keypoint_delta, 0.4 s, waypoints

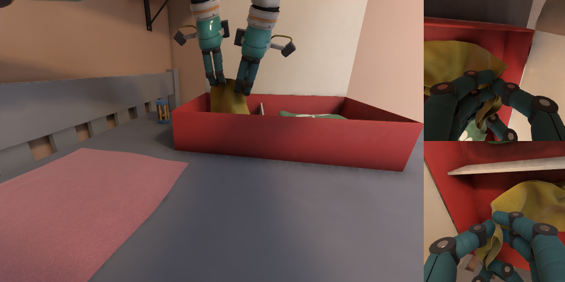R 82 56 502, -12 91 39, -27 35 -90, 0, tips 0 -5 142, 12 5 144, -12 6 144. L 19 34 521, 20 90 40, 14 -43 89, 0, tips 0 5 143, 12 -8 145, -12 -5 145. Base. Head 8 22. Camera 966, 0 37 93, 100 0 0

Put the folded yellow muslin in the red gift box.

R502505507499500500499500500t500514492i500488494m500487494 L501506507t500484491i500514493m500513493 B500500500 E502499
